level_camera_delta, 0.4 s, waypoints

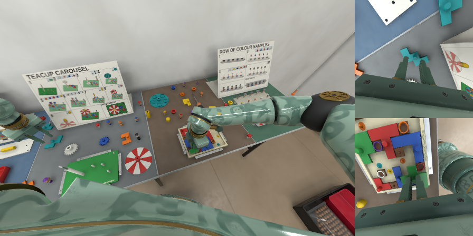R 83 530 239, 1 100 1, 34 0 -94, 11. L -657 530 272, 0 100 -2, 42 2 91, 28. Base. Camera 583, 0 80 60, 100 0 0

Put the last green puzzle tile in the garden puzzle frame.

R499502500500500500489 L500500500 B500500500
